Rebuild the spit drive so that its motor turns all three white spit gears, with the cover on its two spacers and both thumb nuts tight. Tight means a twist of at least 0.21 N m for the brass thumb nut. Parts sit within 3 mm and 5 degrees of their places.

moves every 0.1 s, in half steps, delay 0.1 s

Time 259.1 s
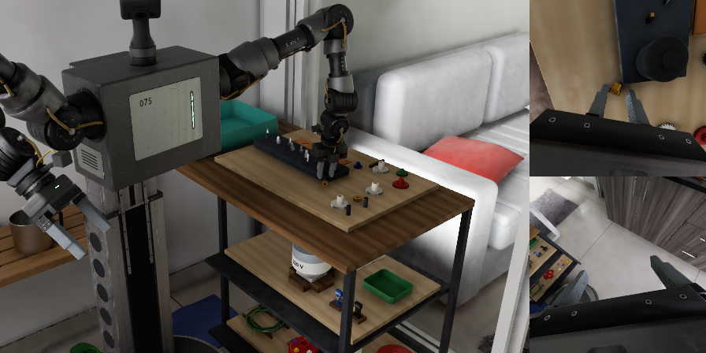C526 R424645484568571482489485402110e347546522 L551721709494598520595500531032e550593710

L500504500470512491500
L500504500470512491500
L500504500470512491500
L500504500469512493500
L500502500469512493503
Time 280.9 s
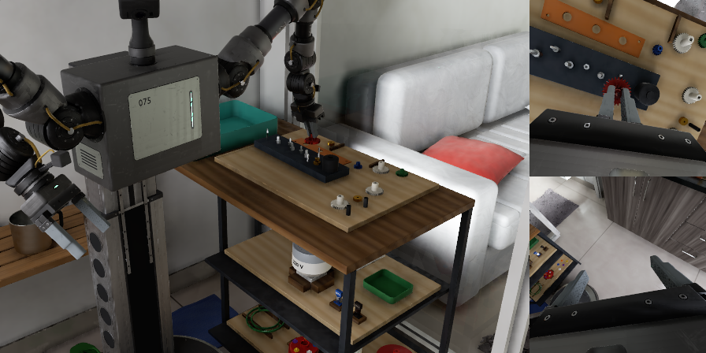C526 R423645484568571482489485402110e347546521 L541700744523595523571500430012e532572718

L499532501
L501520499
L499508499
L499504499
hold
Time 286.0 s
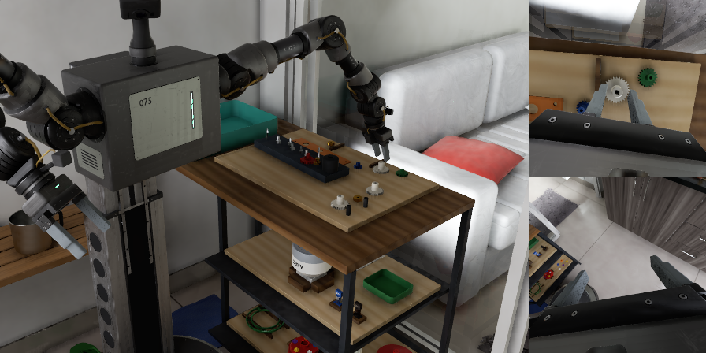C526 R424645484568571482489485402110e347546522 L605718742529594518552500415037e546603720

L501538499
L503536500
L500524500
hold
hold
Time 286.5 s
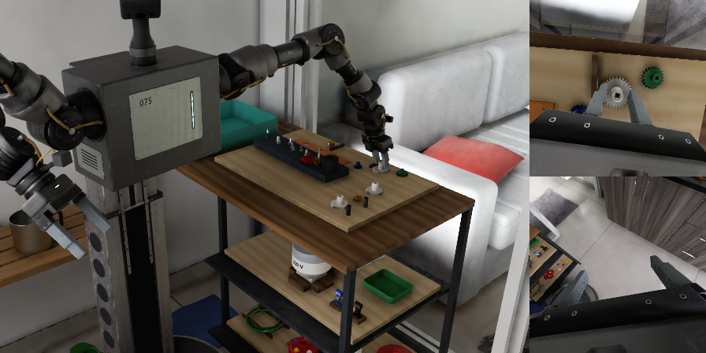C526 R424645484568571482489485402110e347546522 L605726741528594518552500415037e546611722

L499498499500500500462
hold
hold
hold
hold
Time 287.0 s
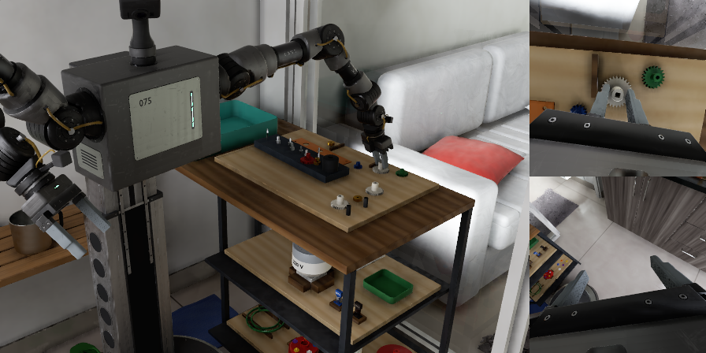C526 R424645484568571482489485402110e347546522 L605725741528594518552500415022e546611722

hold
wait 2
L497476500500498500500
L490448502500496500500
L468422506500492500500
L435416511500488500500e488392475
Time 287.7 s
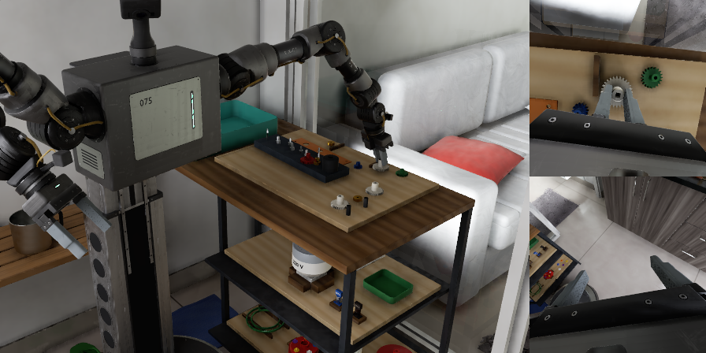C526 R424645484568571482489485402110e347546522 L605721741528594518553500415021e546606720

L407422518500484500500e478394480
L392436523500482500500e470406486
L384454526499482501500e467426494
L381466526499484501500
L378476527499484501500
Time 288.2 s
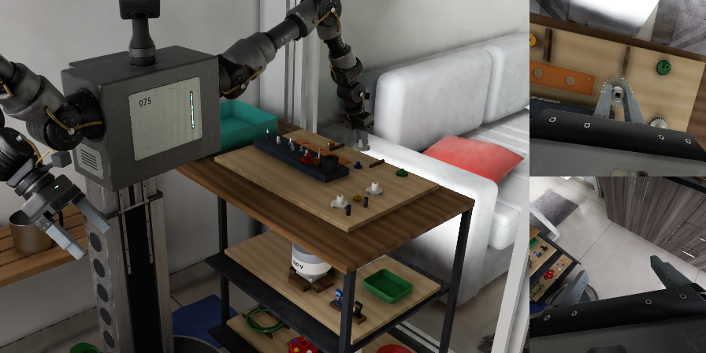C526 R424646484568571482489485402110e347546522 L584705745527594522563500423021e541583716

L378482524500484500500
L377488525500484500500
L378496524500484500500
L382510525499484501500
L395522520499486501500
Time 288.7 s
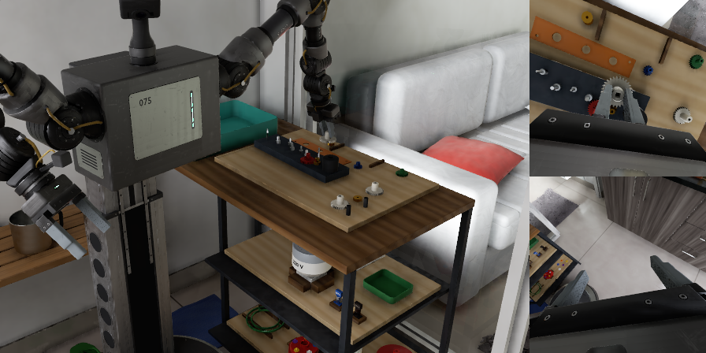C526 R424646484568571482489485402110e347546521 L554700752524594525573500432021e533574719

L427530514501490501500
L464532507501494501500
L487528502
L497520500
L500512500
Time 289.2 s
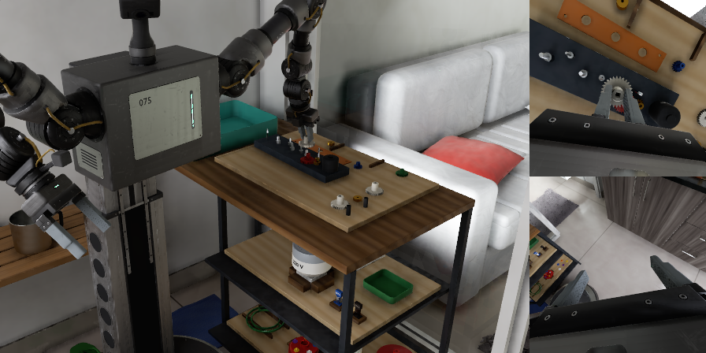C526 R424645484568571482489485402110e347546521 L538707755521594526578500438021e532579724

hold
L500500500
hold
hold
L501508499500502500500
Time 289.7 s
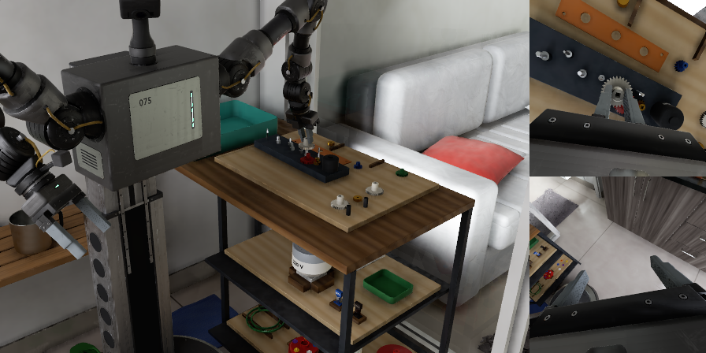C526 R424645484568571482489485402110e347546521 L538708755521594526578500438021e532581725

L501516499
L501520499
L503516500
L501516499
L500520500
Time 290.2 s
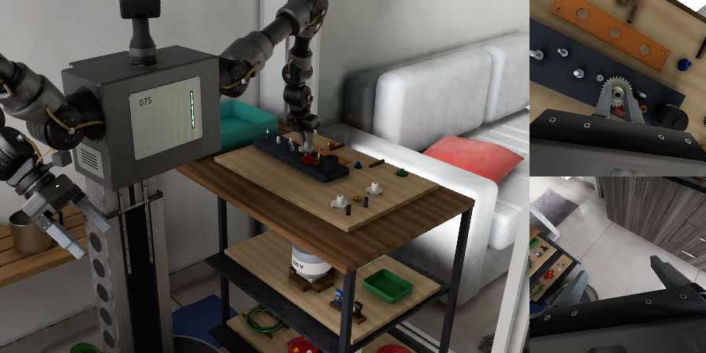C526 R424645484568571482489485402110e347546521 L539712755521594526578500437021e533584726

L500522500
L500520500
L500512500
hold
hold
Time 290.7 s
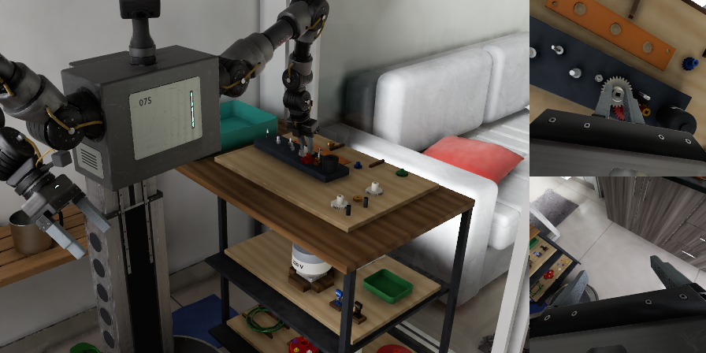C526 R424645484568571482489485402110e347546521 L539715755521594526578500437021e534588727

hold
L500502500500500500510
L500502500500500500509
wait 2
L500496500
L500476500
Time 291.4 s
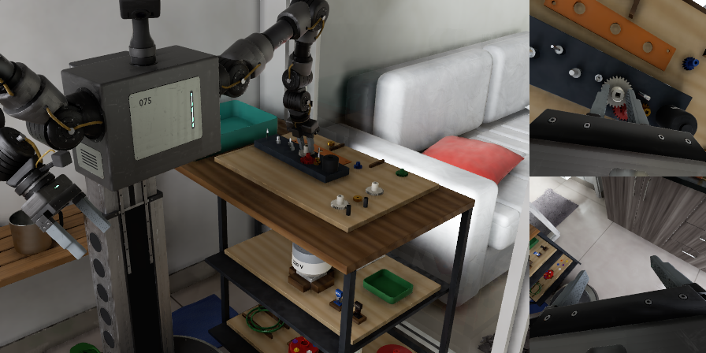C526 R424645484568571482489485402110e347546521 L539716755521594526578500437030e534588727

L503452500
L524430498
L549424491
L583444487500498500500e507450457
L606474486e522484464
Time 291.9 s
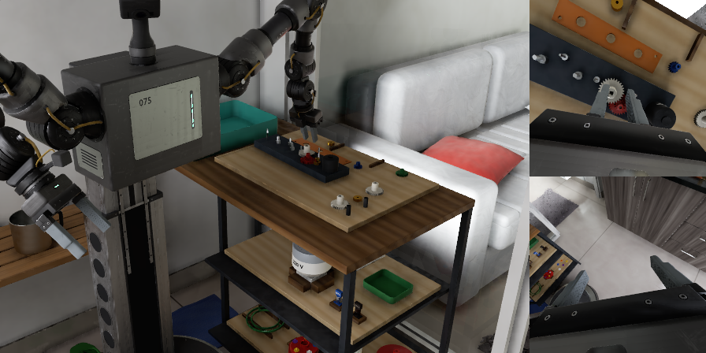C526 R424645484568571482489485402110e347546521 L543704754521594526578500437030e532577722

L618506484499498501500
L620522485499498501500
L615538484499496499500
L606548486
L589562486500498500500
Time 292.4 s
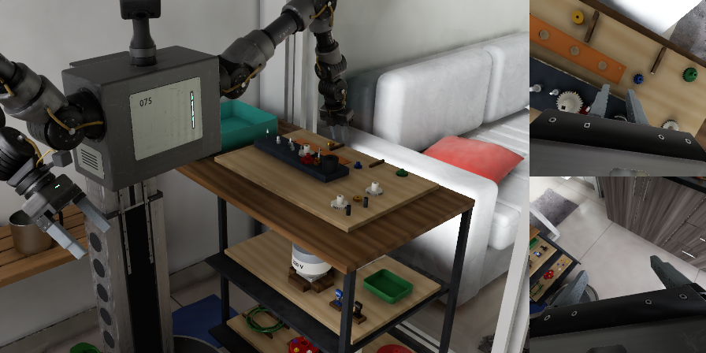C526 R424645484568571482489485402110e347546522 L570705750520594526579500439030e538580717

L572570490500498500500
L542562495
L518544498
L503528500
L499518499
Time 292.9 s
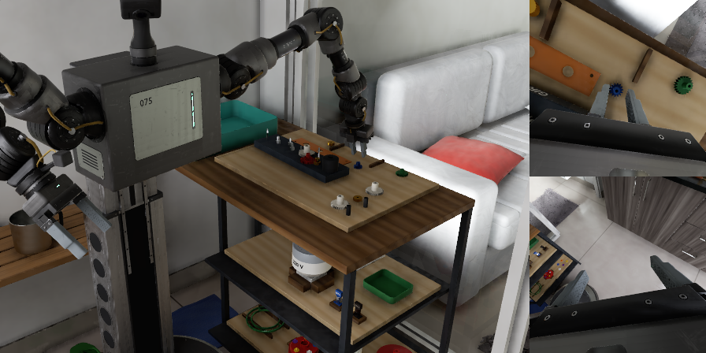C526 R424645484568571482489485402110e347546522 L585719748520595526580500440030e544597721

L499510499
hold
hold
hold
hold
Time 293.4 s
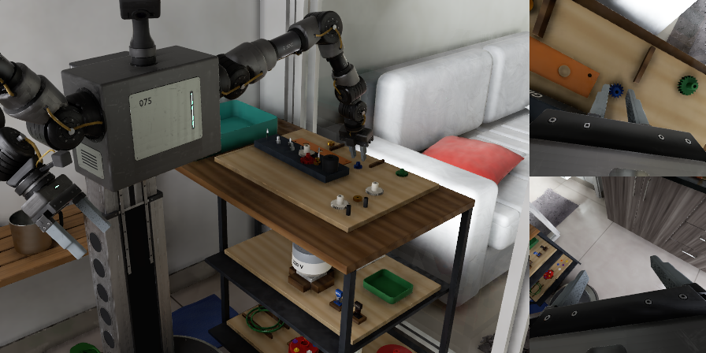C526 R424645484568571482489485402110e347546522 L585722748520594526580500440030e544599721

L500510500500504500500
L500522500500506500500
L500532500500508500500
L501530499500508500500
hold
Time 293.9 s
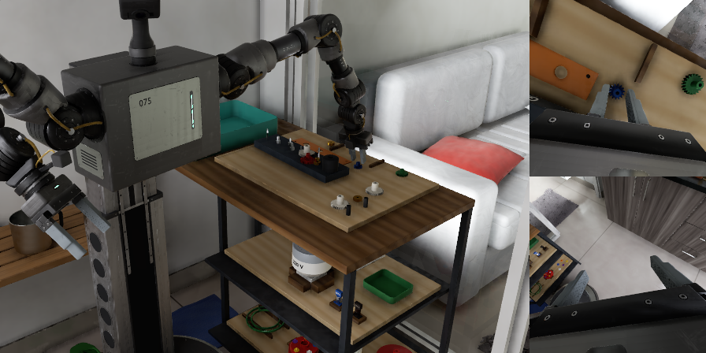C526 R424645484568571482489485402110e347546522 L585725748521594526578500437030e544603722

L501506499
hold
L499500499500500500470
hold
hold
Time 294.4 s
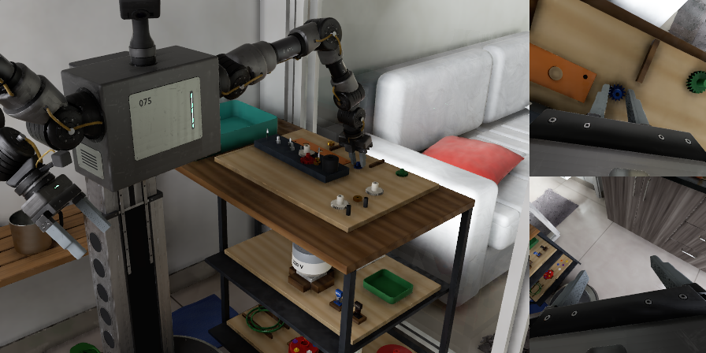C526 R424645484568571482489485402110e347546522 L585727748521594525576500435030e544605723

hold
hold
hold
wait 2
L499476501500496500500
L492452503500488500500
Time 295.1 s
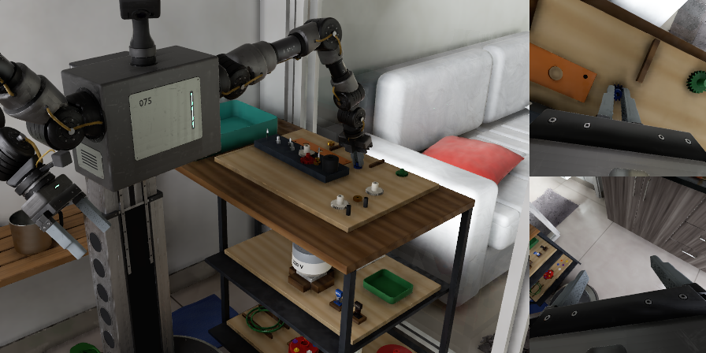C526 R424645484568571482489485402110e347546522 L585727748521594525576500435013e544605723

L476430508500476500500
L455426513500466500500
L434428521500460500500
L421440528500458500500
L412454531501456501500
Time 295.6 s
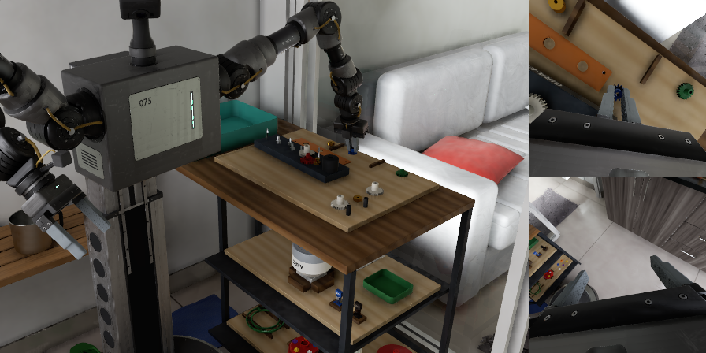C526 R424646484568571482489485402110e347546522 L578713750516594529588499453013e542590720

L408464532500456503500e483456492
L404474531499458501500
L401478531500458500500
L401486531500458500500
L401494531499458501500
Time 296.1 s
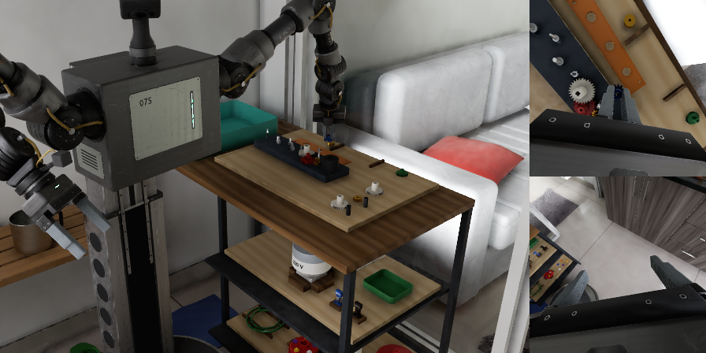C526 R424645484568571482489485402110e347546522 L555704758505594533599499487013e536579719

L405508530499460501500
L416518526500462500500
L443526518501472501500
L472528507501484501500
L492524503
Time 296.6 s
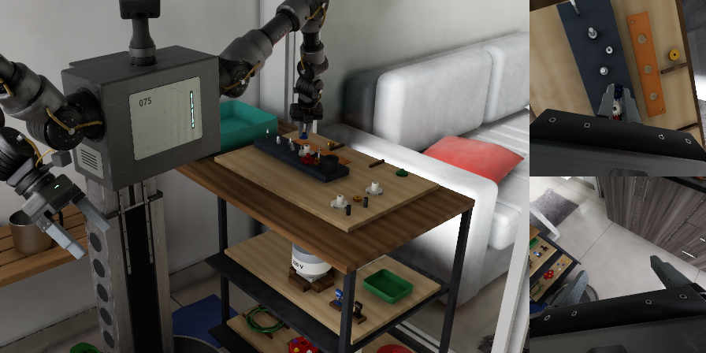C526 R424645484568571482489485402110e347546522 L534706764494594532598499519013e533580723

L497520500
hold
hold
hold
L501508499
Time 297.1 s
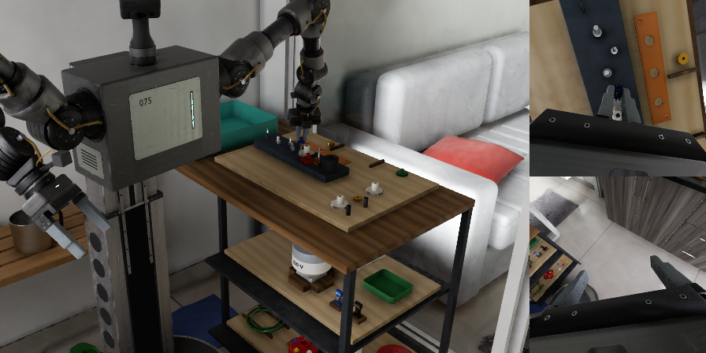C526 R424645484568571482489485402110e347546522 L533710765493594533598500521013e534584724

L503516497500498500500
L503520497
L501518499
L500516500
L499518501
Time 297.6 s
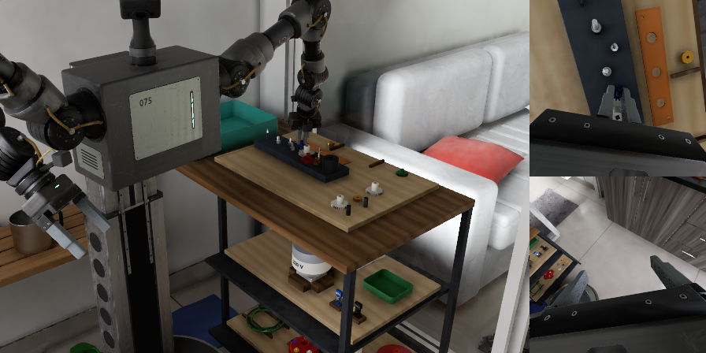C526 R424645484568571482489485402110e347546522 L534714764493594533598500522013e535587725

L500520500
L500520500
hold
hold
hold
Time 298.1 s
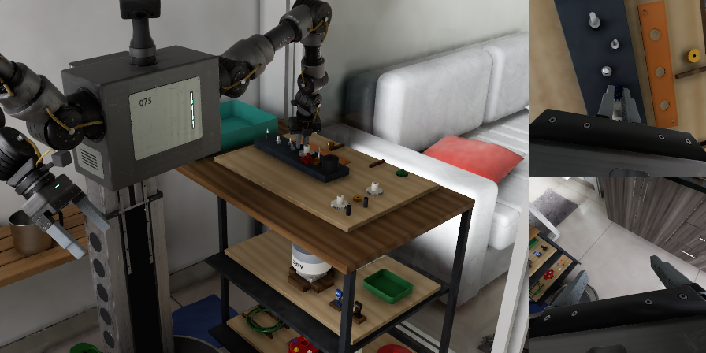C526 R424645484568571482489485402110e347546522 L534718764493594533598500522013e536591726

L500502500500500500510
hold
hold
hold
hold
hold
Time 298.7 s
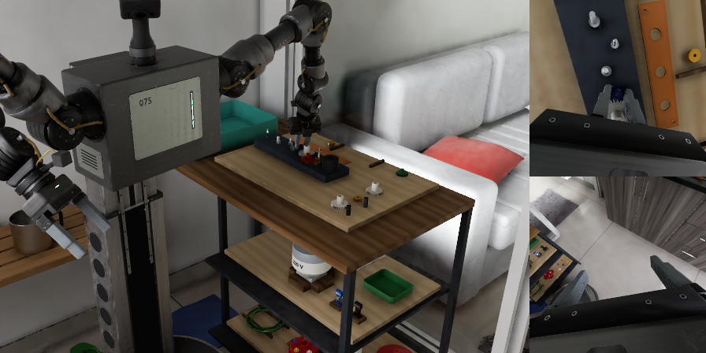C526 R424645484568571482489485402110e347546522 L534718764493594533598500522023e536591726

L500486500
L501466499500504500500
L514450485500512500500
L532444465499524499500
L550450445497534500513
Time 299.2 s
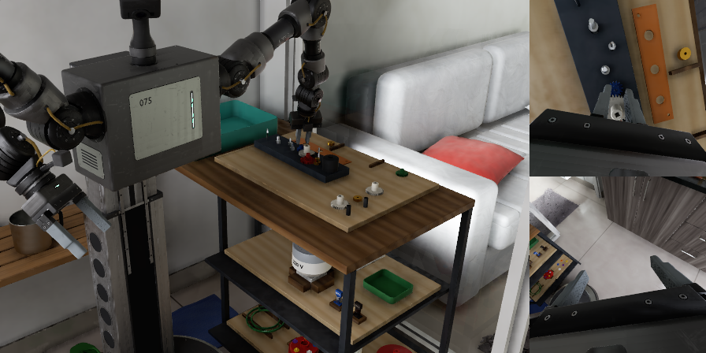C526 R424645484568571482489485402110e347546522 L535711763494594533599500517023e535586725

L562462432499540501500
L569478425500540500514
L573488423500540500500
L575494425500540500500e519492474
L573498423500540500500e522496474
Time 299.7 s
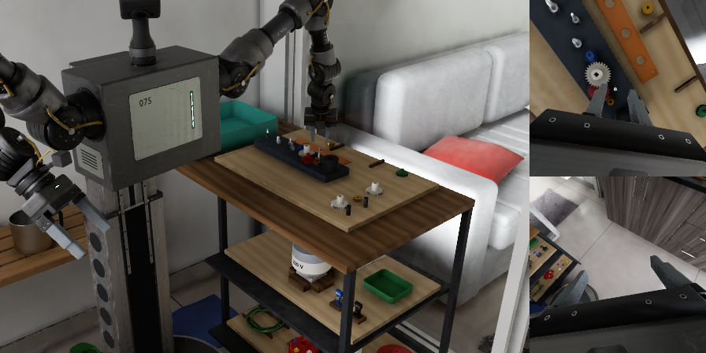C526 R424645484568571482489485402110e347546522 L551704746505594533599500484037e535577718

L572500422500538500500
L572502422500538500500
L572506422499540499500
L572510422499540499500
L572512422500540500500
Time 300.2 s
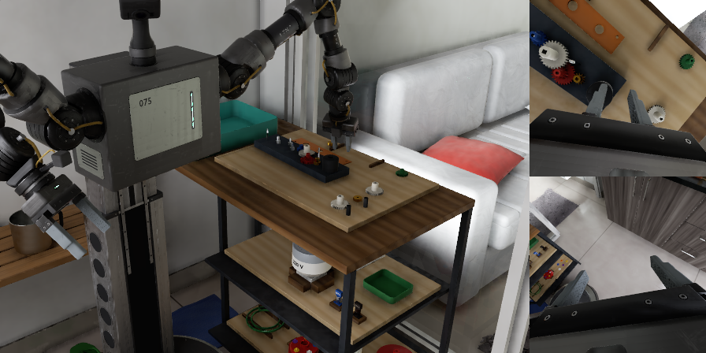C526 R424645484568571482489485402110e347546522 L568705727516594529588500453037e540578713

L569514422500540500500e529526483
L569518422499540501500e530532482
L570522421499540499500e530538485
L565530426499538499500e529544486
L555536437499534499500e528550490
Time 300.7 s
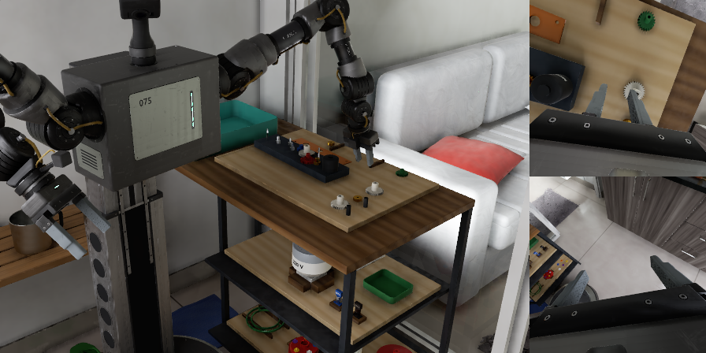C526 R424645484568571482489485402110e347546521 L585709708524595522568500426037e547585710

L541538456500528500500
L523532475500518500500
L509526490
L501520496
L500514500
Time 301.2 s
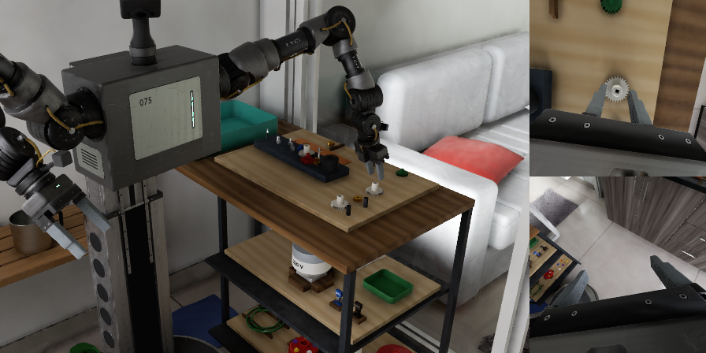C526 R424645484568571482489485402110e347546521 L592717700527595518555501416037e552595708

hold
hold
hold
L499514499
L499528499
L500538500
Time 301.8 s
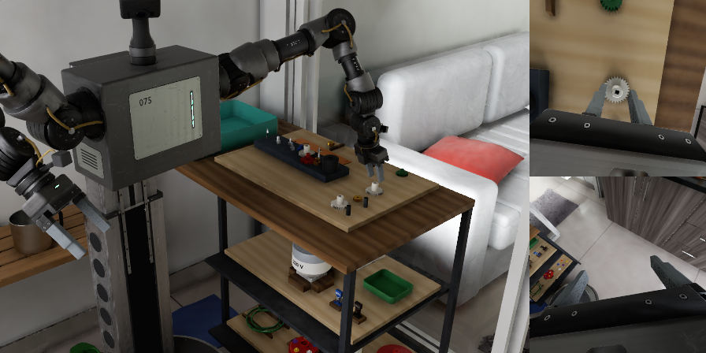C526 R424645484568571482489485402110e347546521 L593719700527595518555500416037e553598709

L503534500
L500524500
hold
hold
L499498499500502500462
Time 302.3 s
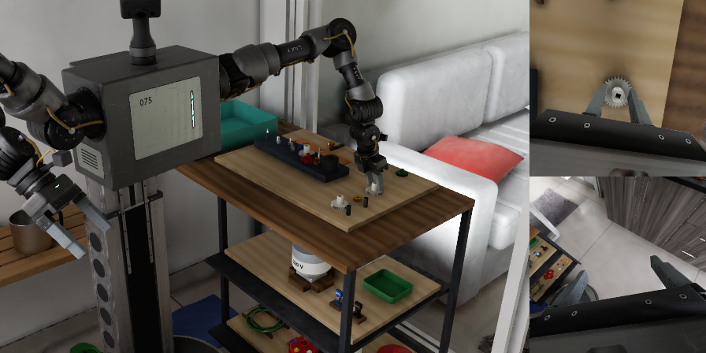C526 R424645484568571482489485402110e347546521 L593726700527595518555500416037e554605710

hold
hold
hold
hold
hold
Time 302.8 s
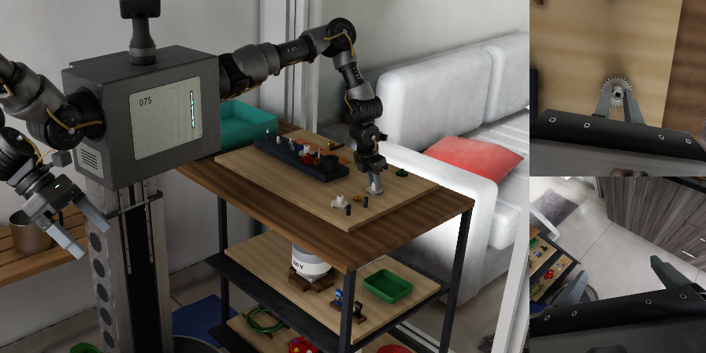C526 R424645484568571482489485402110e347546521 L592725700527595518554500416021e554605710

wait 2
L500478500500498500500
L496452504500496500500
L482424519500492500500e480420495
L462414538500486500500e469406499
L445420560500480500500e460404502
L432436574500480500500e455418510
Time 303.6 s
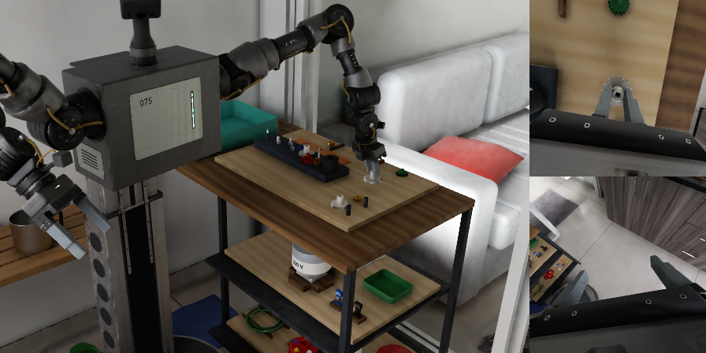C526 R424646484568571482489485402110e347546522 L589713703526595519558500419021e550592710

L424454583501480501500e455432513
L422464585500480500500e455444516
L420472587500480500500
L417476587500480500500
L416482589501480501500
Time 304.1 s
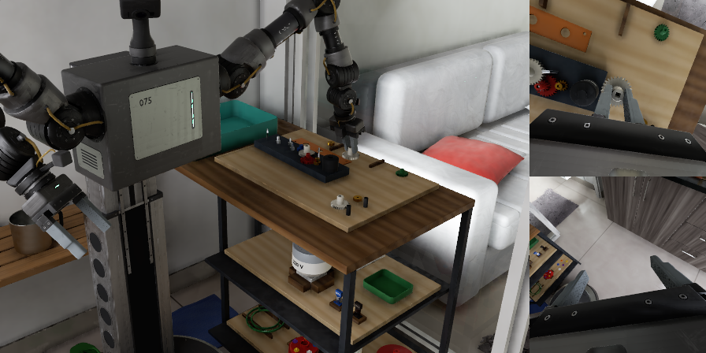C526 R424645484568571482489485402110e347546521 L572702722523595523571499430021e539575713

L416488589500482503500
L418492590501482501500
L419496588500480500500
L416498589500480500500
L417502587500480500500
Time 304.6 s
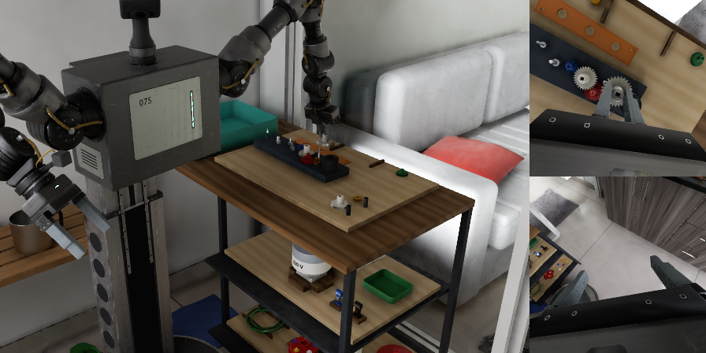C526 R424645484568571482489485402110e347546521 L552699744519595526582500442021e529570719

L416506589500480500500
L417512587501480501500
L423522581501482501500
L434528569500484500500
L455532546500490500500
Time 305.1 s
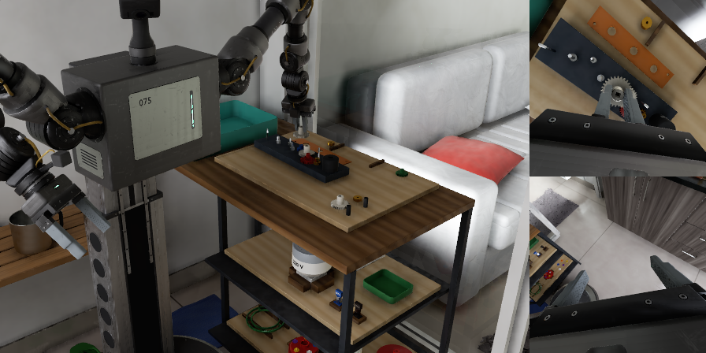C526 R424645484568571482489485402110e347546521 L532701765514595529590500456021e523574728

L477528525500494500500
L493524507
L499518501
hold
hold
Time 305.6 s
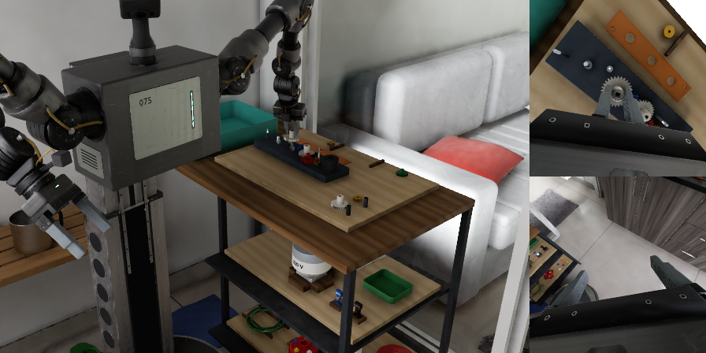C526 R424645484568571482489485402110e347546521 L526708771512595529592500461021e523582732

hold
L499508499500498500500
L500516497
L501520499
L503518500
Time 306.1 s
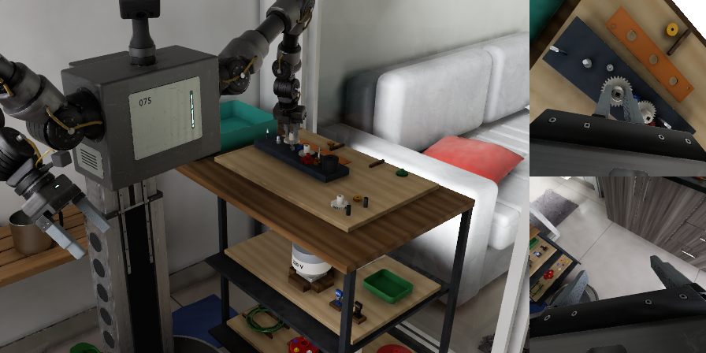C526 R424645484568571482489485402110e347546521 L526710771512595530592500462021e524583733

L501518501
L500518500
L499520499
L499518499
L500514500
